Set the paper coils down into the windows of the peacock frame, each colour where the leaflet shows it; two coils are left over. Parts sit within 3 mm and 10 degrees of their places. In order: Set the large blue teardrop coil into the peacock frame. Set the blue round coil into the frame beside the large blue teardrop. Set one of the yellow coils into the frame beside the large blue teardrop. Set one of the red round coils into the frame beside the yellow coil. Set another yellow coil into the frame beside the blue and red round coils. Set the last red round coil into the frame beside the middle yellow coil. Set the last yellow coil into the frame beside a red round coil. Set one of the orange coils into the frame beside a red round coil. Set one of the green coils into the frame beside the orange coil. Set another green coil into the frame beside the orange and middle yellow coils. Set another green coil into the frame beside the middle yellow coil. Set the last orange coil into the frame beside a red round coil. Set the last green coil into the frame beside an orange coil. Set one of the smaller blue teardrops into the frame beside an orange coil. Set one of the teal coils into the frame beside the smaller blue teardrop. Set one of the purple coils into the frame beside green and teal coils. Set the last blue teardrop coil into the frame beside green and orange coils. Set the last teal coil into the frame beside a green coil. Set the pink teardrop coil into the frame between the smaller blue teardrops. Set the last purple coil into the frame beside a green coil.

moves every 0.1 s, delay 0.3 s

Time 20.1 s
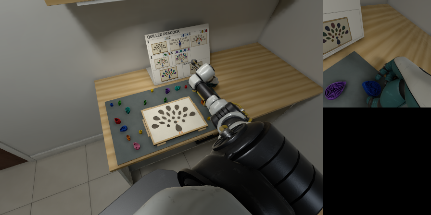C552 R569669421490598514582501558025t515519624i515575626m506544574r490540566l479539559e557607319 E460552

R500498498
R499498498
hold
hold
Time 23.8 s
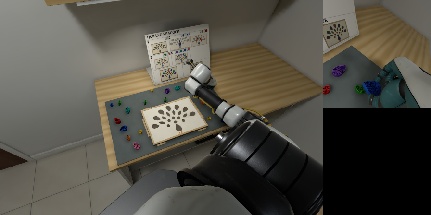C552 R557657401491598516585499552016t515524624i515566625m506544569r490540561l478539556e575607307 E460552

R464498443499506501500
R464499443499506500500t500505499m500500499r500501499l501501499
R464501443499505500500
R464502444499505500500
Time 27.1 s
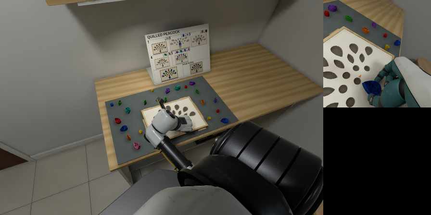C552 R524667347494598516594500535016t515525624i515567625m506544568r490541561l479540555e545633262 E460552

Rt500501500i500499500
Rt500499500i500501500
Rt500497500i500503500
Rt500496500i500503500
hold
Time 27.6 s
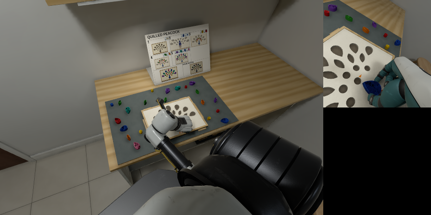C552 R524667347494598516594500535016t515524624i515567625m506544568r490541561l479540555e545633262 E460552

hold
Rt500498500i500501500
hold
R499493500
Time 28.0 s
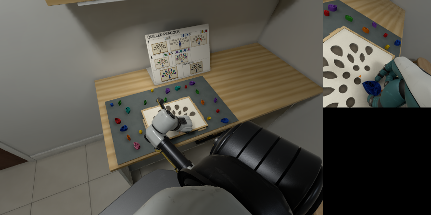C552 R524667347494598516594500535021t515521624i515570625m506544568r490541561l479540555e545633262 E460552

R498487500
R493482503500498500500t500501500i500501500m500500502r500500502l500499501
R486483507499495500500t500501500m500499503l500499502
R474486515498489501500i500501500m500499504r500500503l500499503
R462489522498484501500
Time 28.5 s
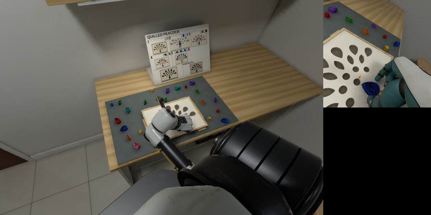C552 R523663347494598516593500536022t515520624i515571625m506544568r490541561l479540555e544633263 E460552

R450491527497480501500m500500502r500500502l500500502
R444492529497478501500m500501502r500500502l500500502
R440493530498476502500
R439494529499475502500r500499501
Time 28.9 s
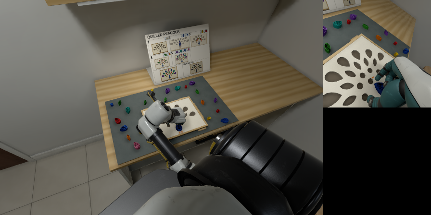C552 R510659355490599512585502553022t515521624i515572625m506543572r490541564l479539558e533634269 E460552

R439495528499475502500m500500501
R439496526500475502500
R437497526501474502500
R436499525501474501500
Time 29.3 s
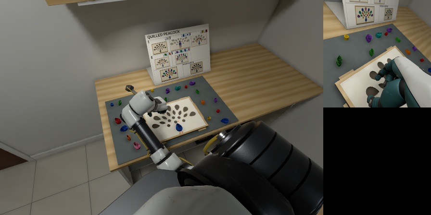C552 R487657366486599504563506578022t515521624i515572625m506544574r490540566l478539560e516631278 E460552

R436500524502475501500
R436501522503475502500
R437502520503475502500
R440503518503476501500
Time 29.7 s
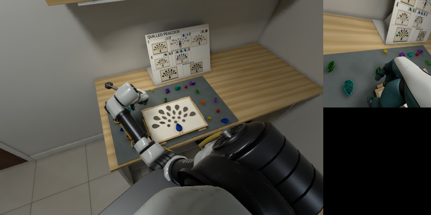C552 R462656376484599499533506594022t515521624i515572625m506543574r490540566l478539560e503625286 E460552

R449507515504479501500
R459511511504483501500
R473516506503489501500
R483517503502493501500
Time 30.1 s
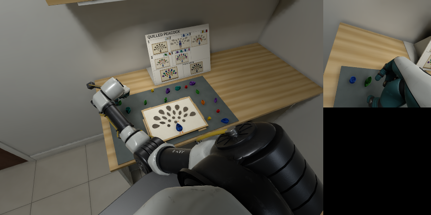C552 R439658384484599498501503600022t515521624i515572625m506543574r490540566l478539560e492617294 E460552

R493513500
hold
hold
hold
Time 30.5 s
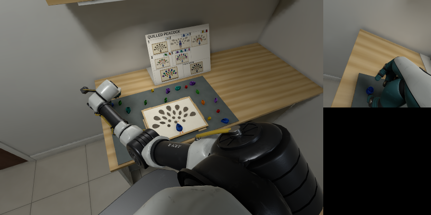C552 R431665386484599498489500599022t515521624i515572625m506543574r490540566l478539560e489614297 E460552

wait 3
R501499498
hold
hold
R500497499
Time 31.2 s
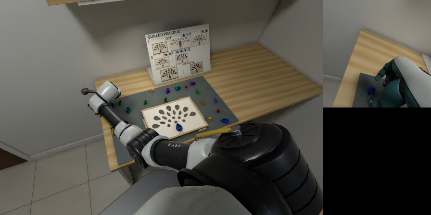C552 R431665386483599498489500599022t515521624i515572625m506543574r490540566l478539560e489614297 E460552

hold
R500498499t500505500i500495500
R500499498
R500500497t500501500i500499500
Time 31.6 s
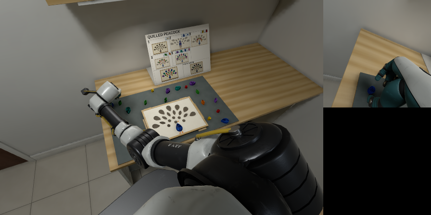C552 R431665386483599498489500599022t515521624i515572625m506543574r490540566l478539560e489614297 E460552

R500503497t500504499i500496499m500500499r500501499l501500499
R500507498t500501500i500498500m500501500r500500501l501500500
R500507499t500504499i500496499m500500499r500500499l500500499
R500505499i500497500m500500498r500500498l500500498
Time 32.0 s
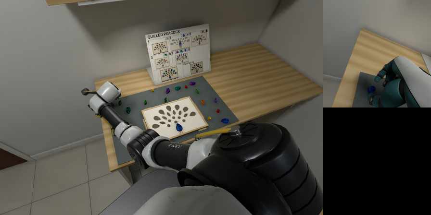C552 R431666385483599498489500599016t515525624i515569625m506543574r490540565l479539559e489614297 E460552

Rt500500501i500501500m500500501r499500500l500500501
Rt500501500i500498500m500500501l500500501
Rt500498501i500502501m500500502r500500502
hold
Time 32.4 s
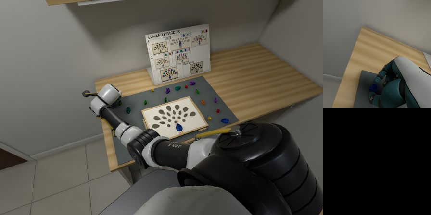C552 R431668385483599498489500599011t515528624i515565625m506543572r490540564l479539558e490614297 E460552

hold
Rt500505500i500494500
Rt500506500
Rt500506500i500493500
Rt500505500i501493500
Rt500505500i501493500
